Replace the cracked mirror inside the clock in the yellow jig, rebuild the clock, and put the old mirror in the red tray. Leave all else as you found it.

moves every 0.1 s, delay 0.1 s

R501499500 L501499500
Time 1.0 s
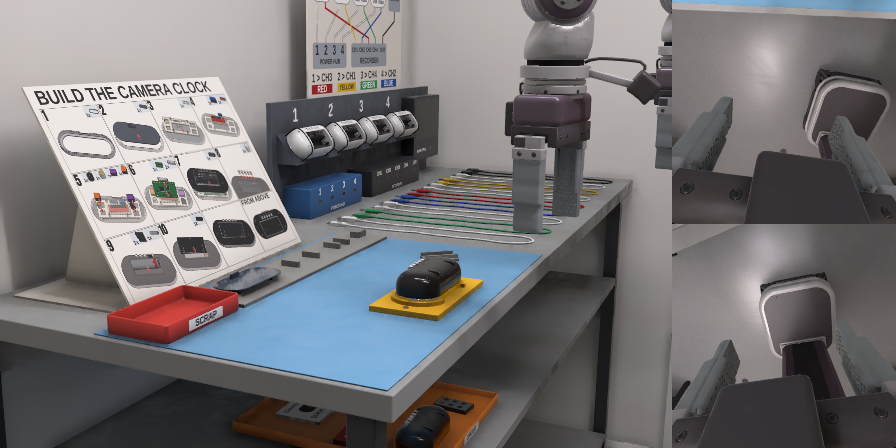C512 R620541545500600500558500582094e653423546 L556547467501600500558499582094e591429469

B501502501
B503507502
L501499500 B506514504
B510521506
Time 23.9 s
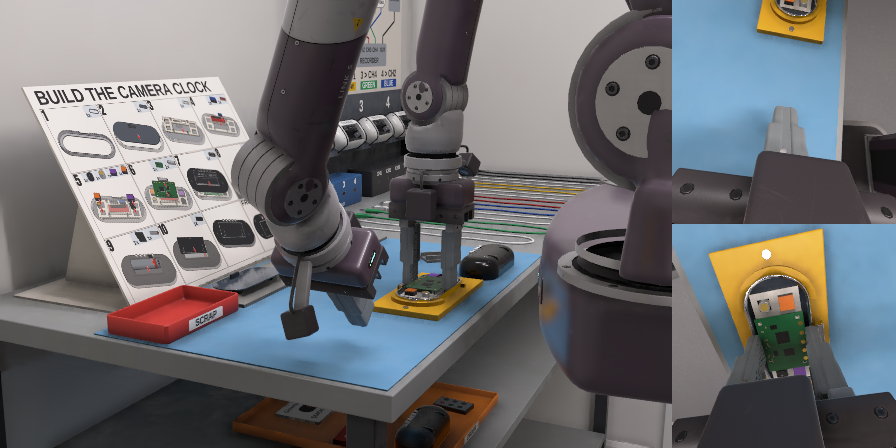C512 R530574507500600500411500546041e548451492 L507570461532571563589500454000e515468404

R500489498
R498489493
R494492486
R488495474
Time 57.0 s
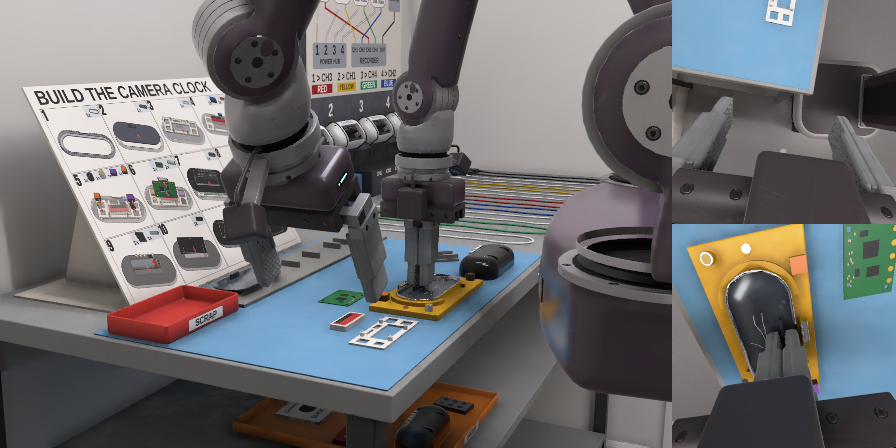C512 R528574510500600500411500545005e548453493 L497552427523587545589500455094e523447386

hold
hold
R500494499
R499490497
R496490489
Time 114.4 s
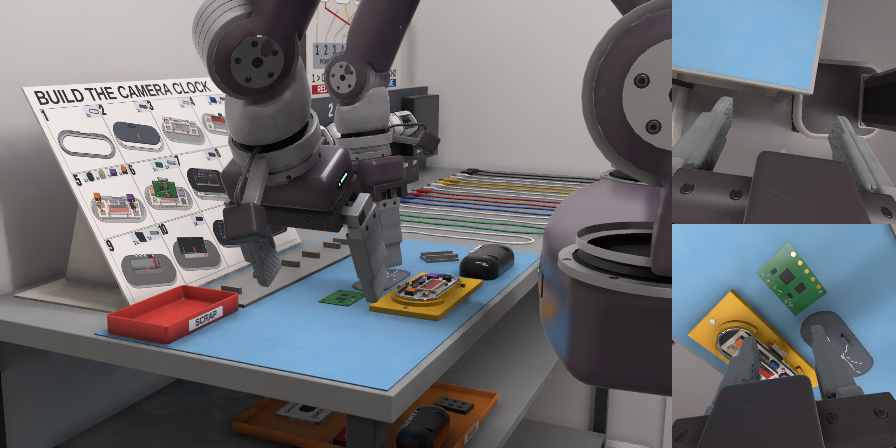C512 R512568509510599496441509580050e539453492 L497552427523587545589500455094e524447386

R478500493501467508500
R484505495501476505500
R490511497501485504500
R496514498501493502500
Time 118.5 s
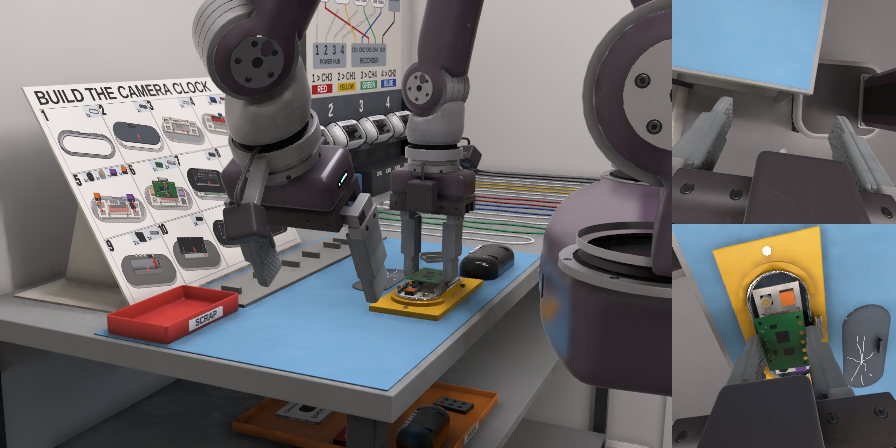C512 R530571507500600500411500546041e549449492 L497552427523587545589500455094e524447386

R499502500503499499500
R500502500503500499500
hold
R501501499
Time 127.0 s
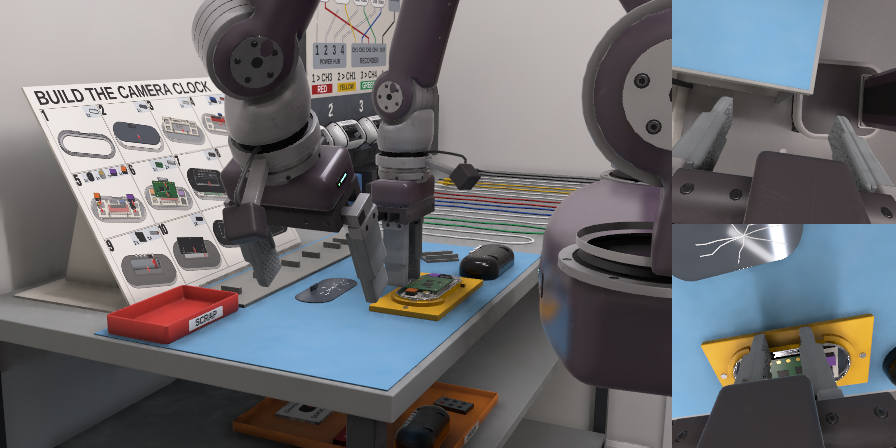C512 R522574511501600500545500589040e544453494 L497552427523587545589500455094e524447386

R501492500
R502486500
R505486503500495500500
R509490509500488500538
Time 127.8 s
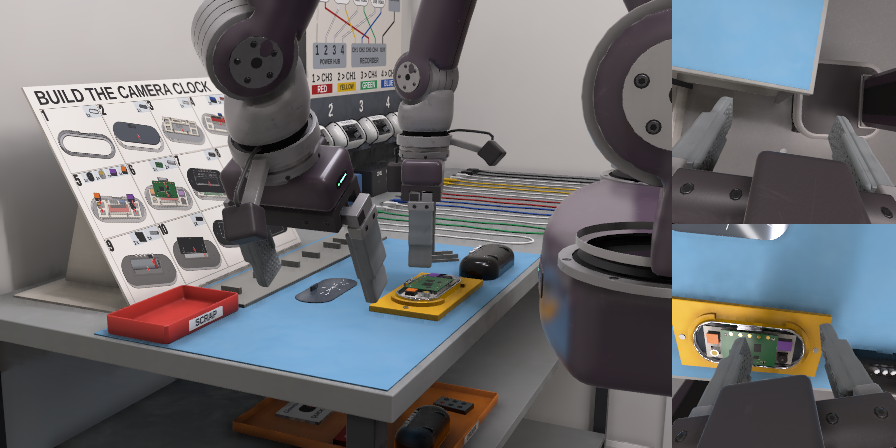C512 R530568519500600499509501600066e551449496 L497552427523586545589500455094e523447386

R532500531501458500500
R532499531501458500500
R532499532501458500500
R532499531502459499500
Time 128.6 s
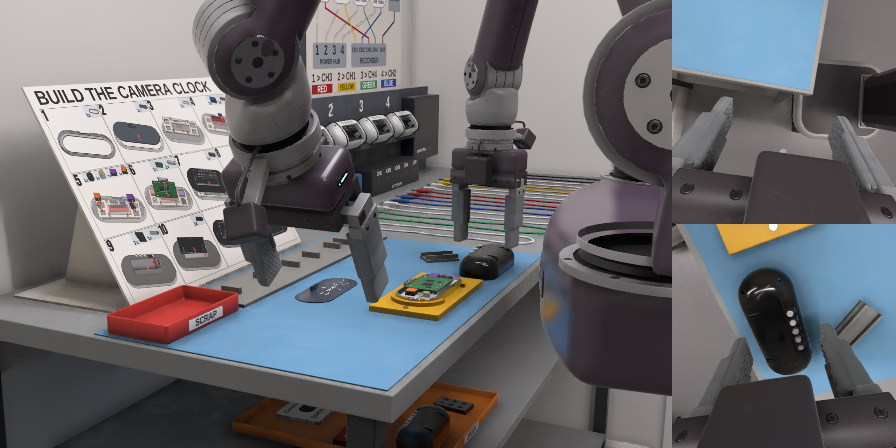C512 R555569543499600499415500552066e566452510 L498552427523587545589500455094e523447386

R504500503501495500500
hold
hold
R501499500
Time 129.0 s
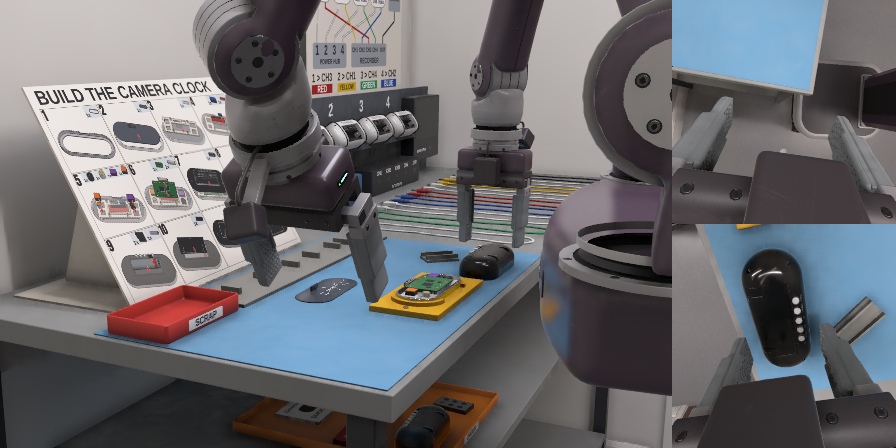C512 R556569545499600500411500546066e568452512 L498552427523587545589500455094e524447386

R501500500500500500494
R501506499
R501512498
R501515499
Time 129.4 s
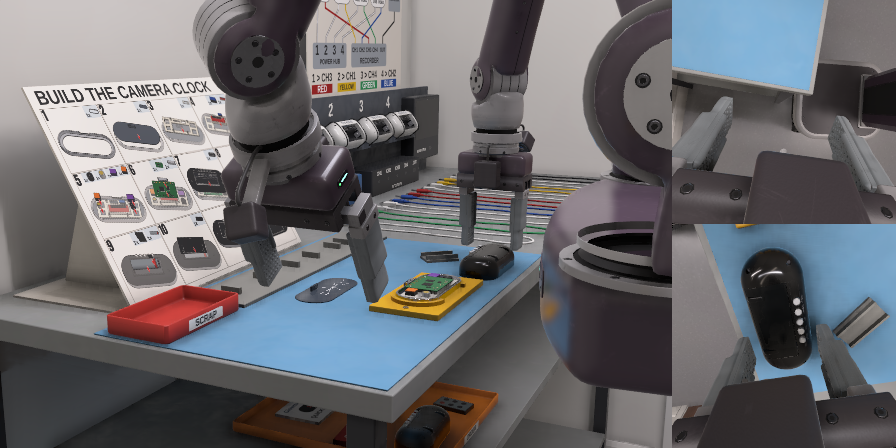C512 R556571545500600500411500546060e567453512 L498552427523587545589500455094e524447386

R500514499
R501509498
R501503499
hold
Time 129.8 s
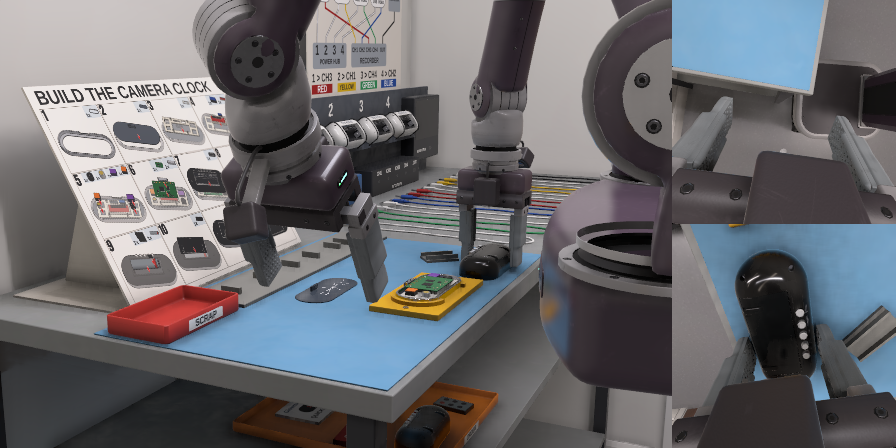C512 R556576545500600500411500546060e566457515 L497552427523587544589500455094e524447386

hold
R500499499500499500488
hold
hold
hold
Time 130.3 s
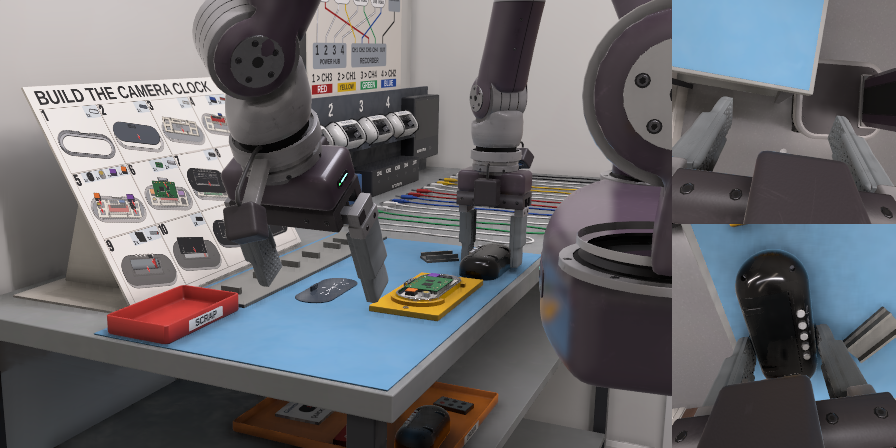C512 R556576545500600500411500545060e566457516 L498552427523587545589500455094e524447386

hold
hold
R501498499
R501493499500500500492
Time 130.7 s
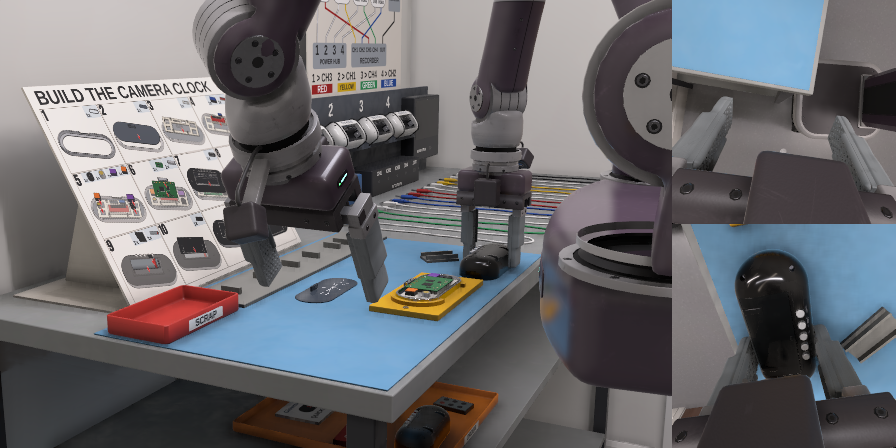C512 R556576545500600500411500545055e566457516 L498552427523587545589500455094e524447386

R500487499
R498483496
R495483492
R488488482
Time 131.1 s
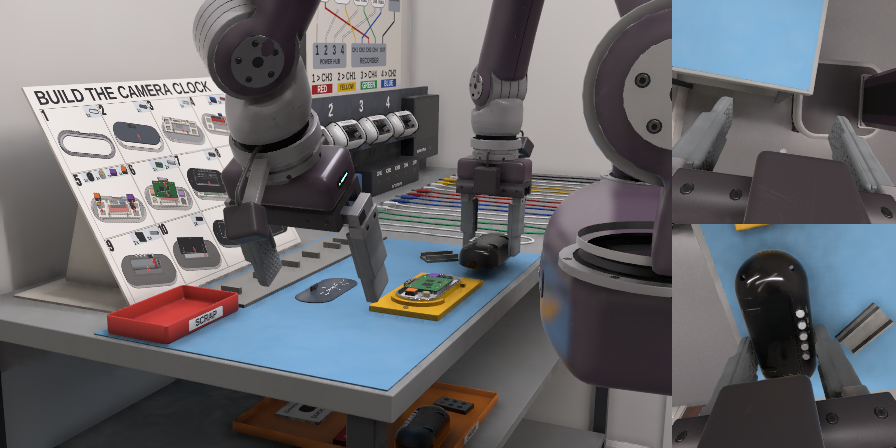C512 R556571544500600500411500545055e567454513 L498552427523587544589500455094e523447386

R480495472
R473498462500501500500
R468499455
R466499452
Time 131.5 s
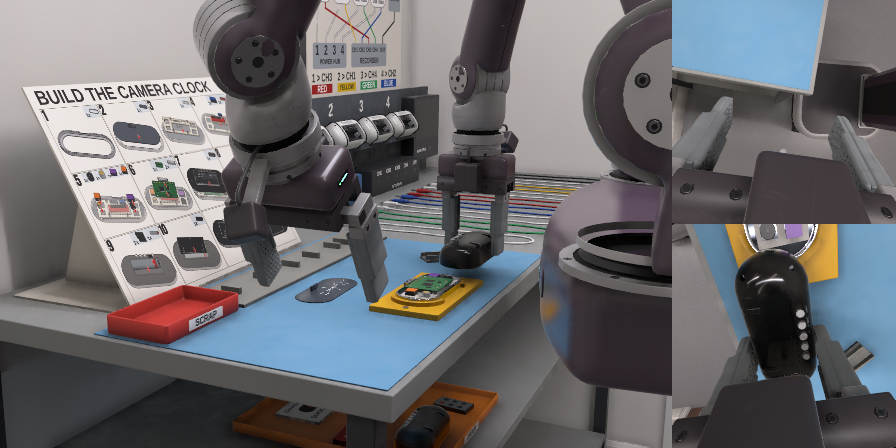C512 R546569531500600501411500546055e562450506 L498552427523587544589500455094e524447386

R467499453
R471499459
R477500466
R484500477
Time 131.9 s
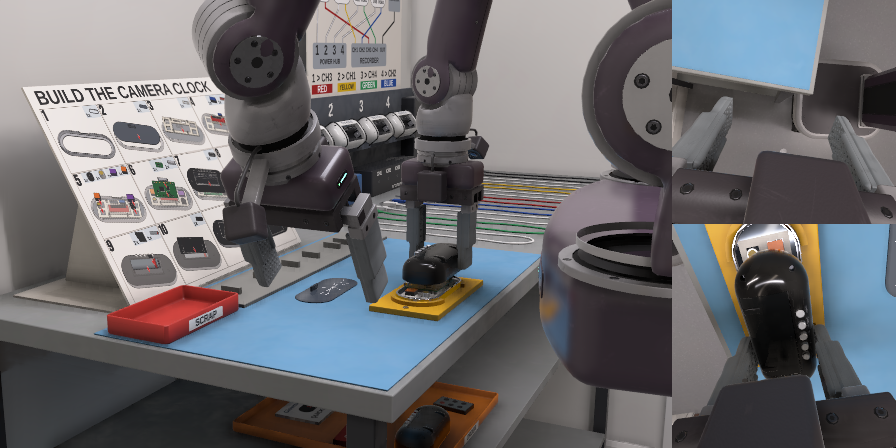C512 R533569514501600501411500546055e553449495 L497552427523587544589500455094e524447386

R491501487
hold
R500500498
hold
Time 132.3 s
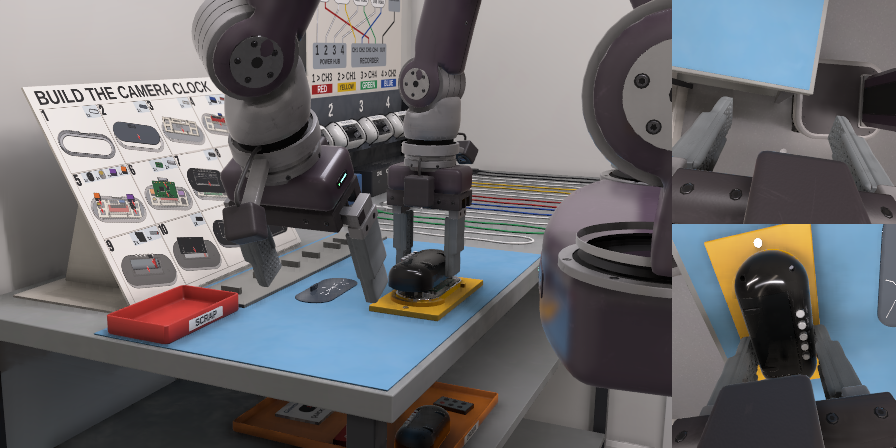C512 R530570509500600500411500546055e550449492 L497552427523587545589500455094e524447386

hold
R503499501
R505500503
R507501503
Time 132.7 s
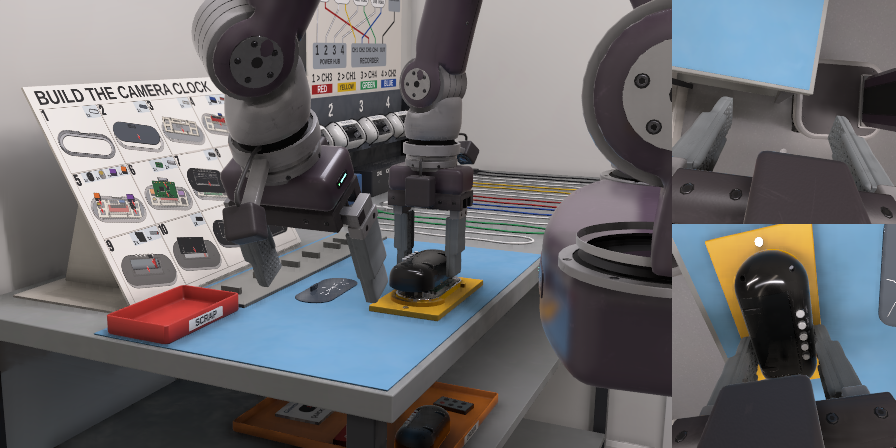C512 R530570510500600500411500546055e550449492 L497552427523587545589500455094e524447386

R507501503
R504501502
R502502500
R501502500
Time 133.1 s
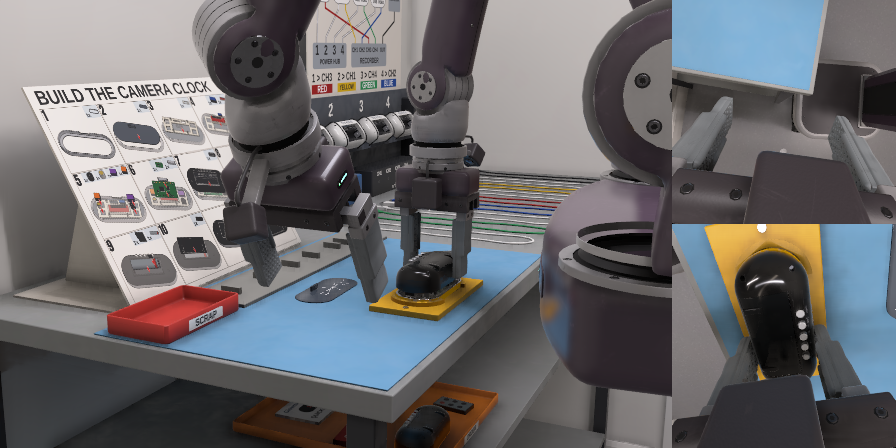C512 R532571511500600500411500546055e551449494 L497552427523587545589500455094e524447386

R501501500
R501501499
R500501499
R500501499
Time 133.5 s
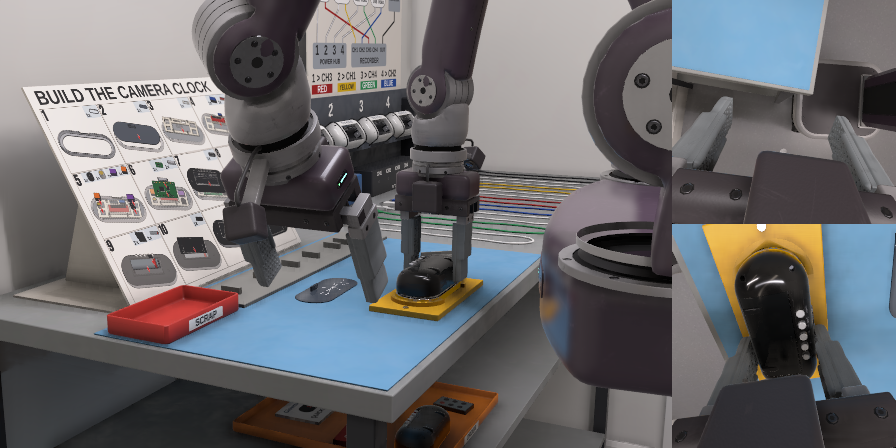C512 R532572511500600500411500546055e550450494 L497552427523587545589500455094e524447386

R501501499
R501501500
R501501500
hold
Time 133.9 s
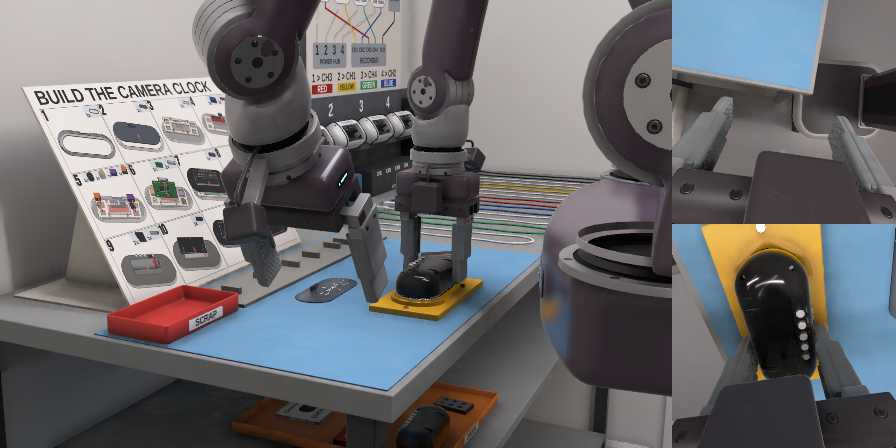C512 R532572511499600500411499546055e550450494 L497552427523587545589500455094e523447386

hold
R501499499
R501497499
hold
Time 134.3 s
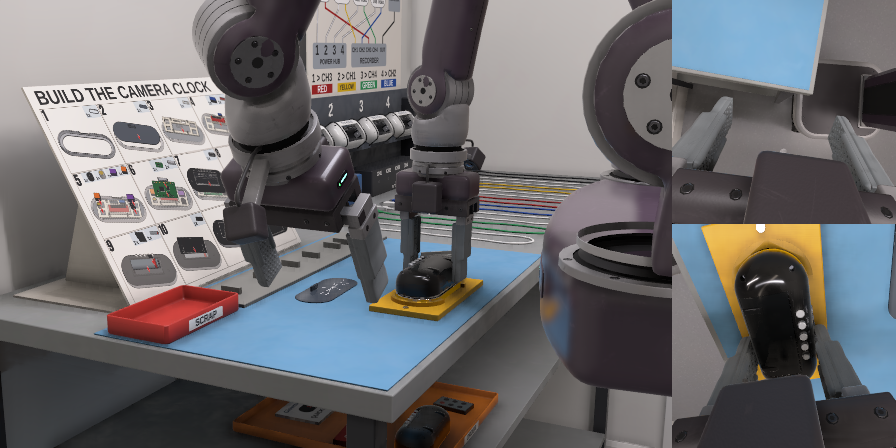C512 R532572511500600500411500546055e550450494 L497552427523587545589500455094e523447386

hold
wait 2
R501500499
R501501499
R501501500
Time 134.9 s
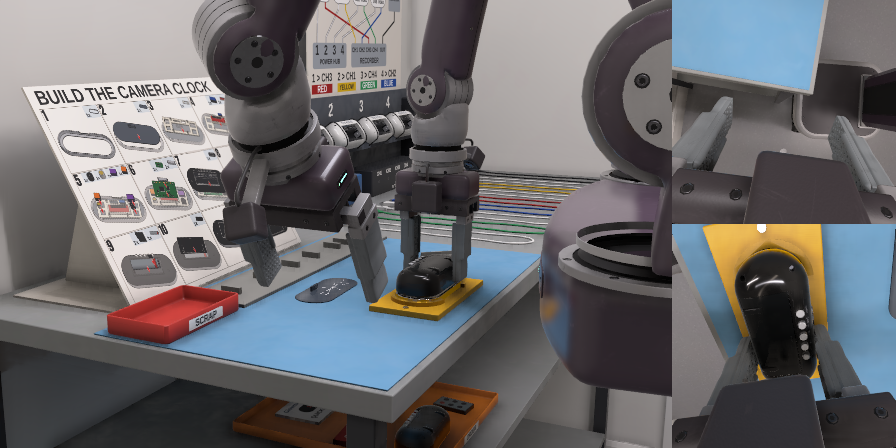C512 R532572511500600500411500546055e550450494 L497552427523587545589500455094e524447386

R501501500
hold
hold
R501501499
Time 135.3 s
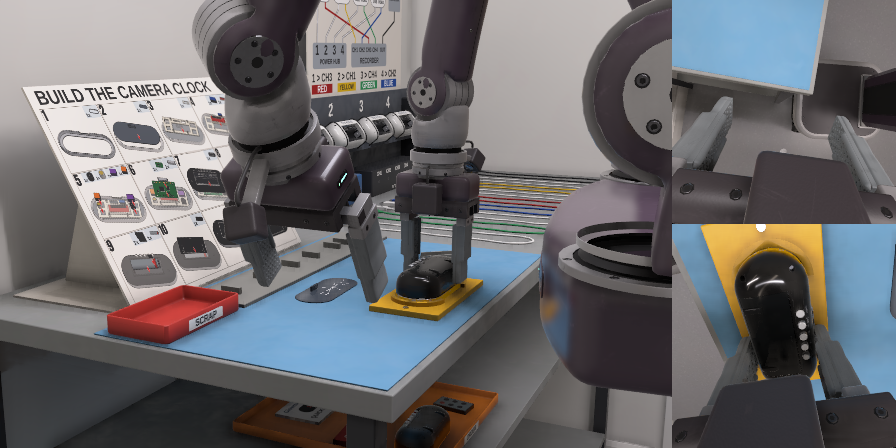C512 R532573511500600500411500546055e550450495 L497552427523587545589500455094e524447386

R501502499
R501503499
R501504500
hold
R501503500
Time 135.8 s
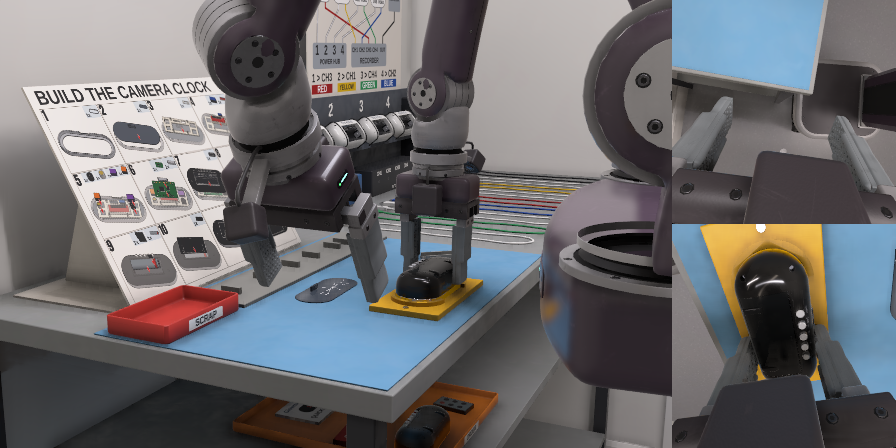C512 R532573511499600500411499546055e550451495 L498552427523587545589500455094e523447386

R501501500
R501499500
R501497500
R501496499
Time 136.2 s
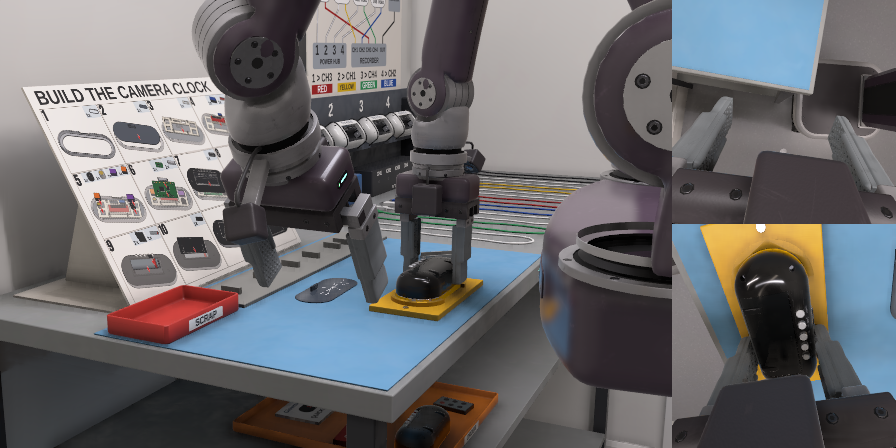C512 R532573511500600500411500546055e550451495 L497552427523587545589500455094e523447386

hold
hold
hold
R501499500
R501500500
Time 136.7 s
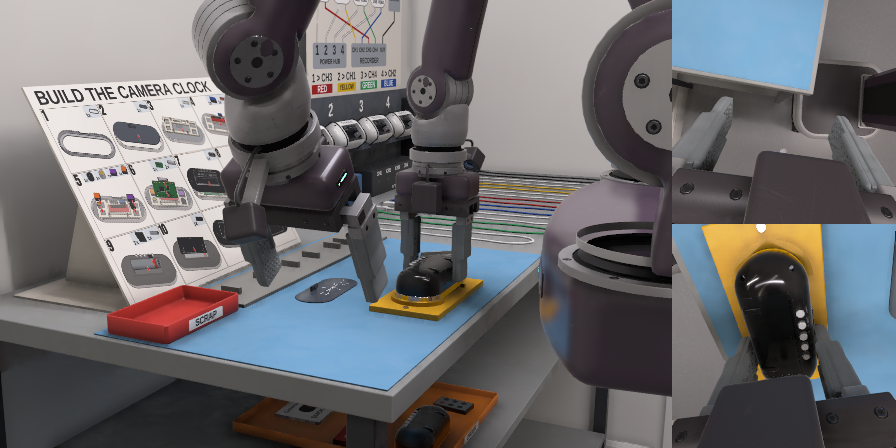C512 R532572511500600500411500546055e550450494 L497552427523587545589500455094e524447386

R501501499
R501501499501500500514
R501500499500500500513
hold
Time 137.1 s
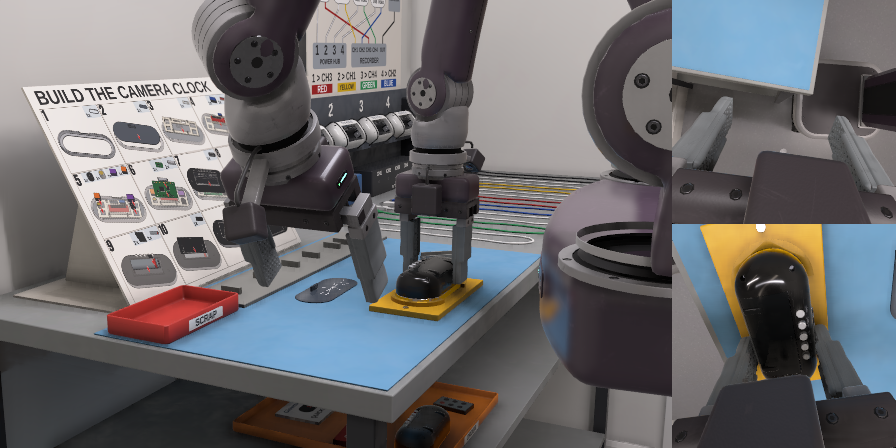C512 R532573511500600501411500546069e550451494 L497552427523587545589500455094e524447386

hold
R500498500
R500493500
R500487500
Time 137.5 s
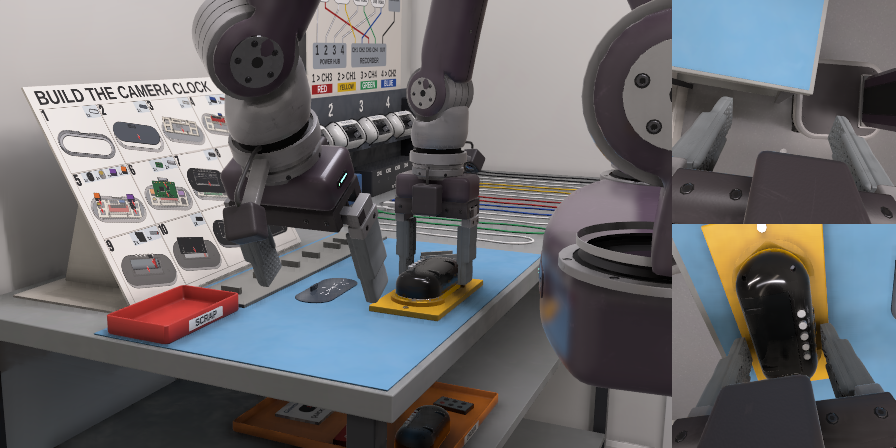C512 R532573511500600500411500546068e550451495 L497552427523587545589500455094e524447386

R500482500501502500500
R498480502501507501500
R492487506501517502500
R487495510501527503460
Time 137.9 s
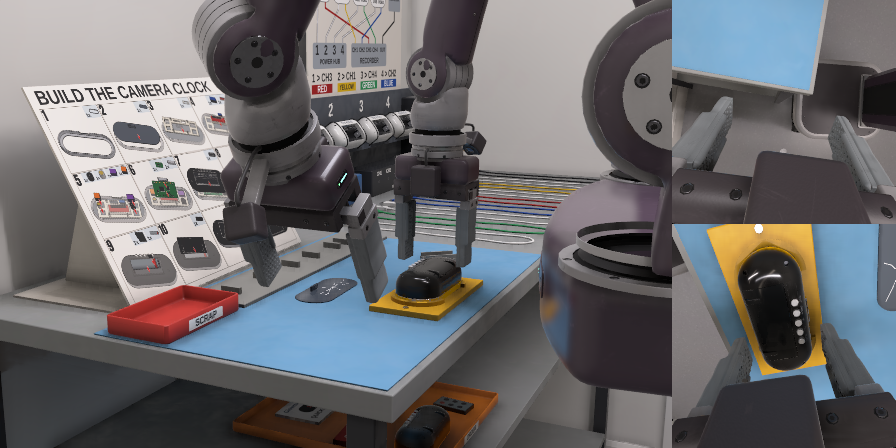C512 R532566511499600501413499550068e553446491 L497552427523587545589500455094e523447386

R483499514500536505460
R480500516500542507470
R479499517499544507500
R479499517499545508500
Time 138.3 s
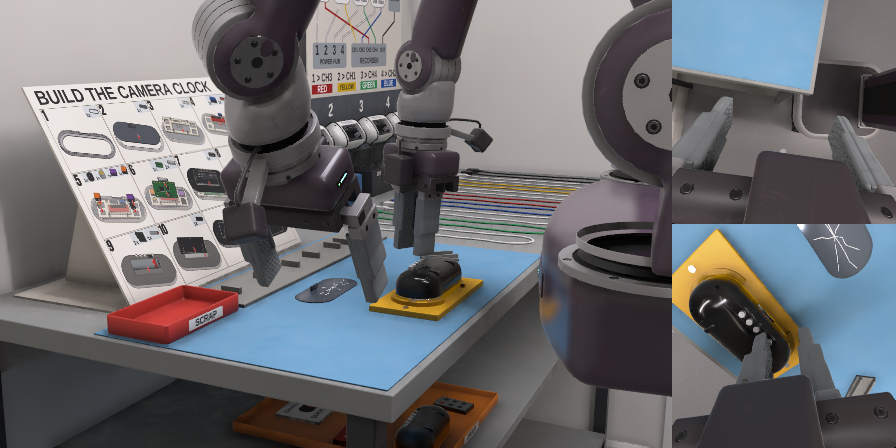C512 R525565517494600503448494585027e552447493 L497552427523587545589500455094e524447386

R479499517498545508500
R479499516497543508500
R482499514497539508500
R485501512497532507500
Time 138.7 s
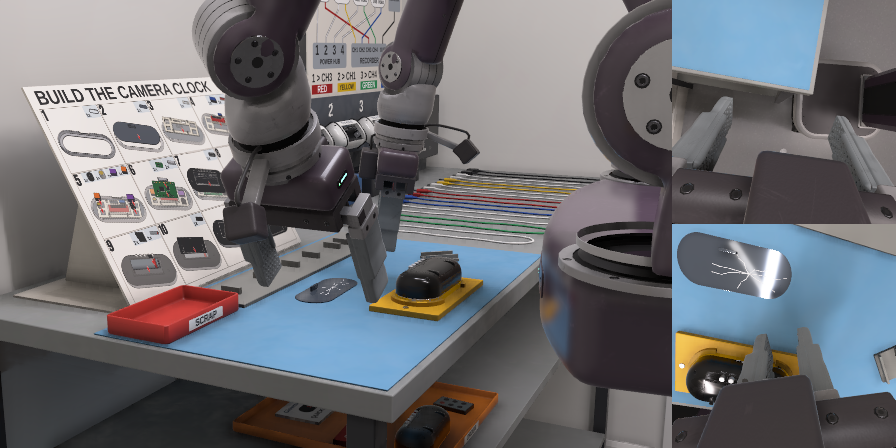C512 R517565524487599507504494600026e549449496 L497552427523587545589500455094e524447386

R491509507498521505500
R496516503499511503500
R499518501
R500515500
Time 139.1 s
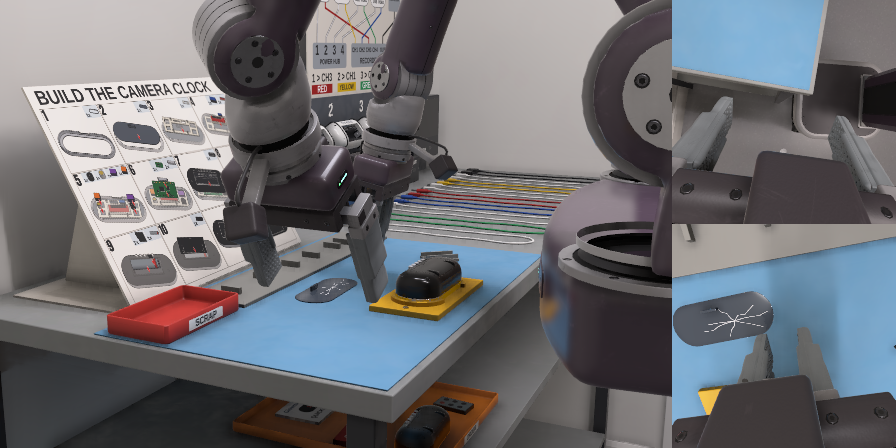C512 R511569528482598509545500589026e546453499 L497552427523587545589500455094e524447386

R501508499
hold
hold
hold
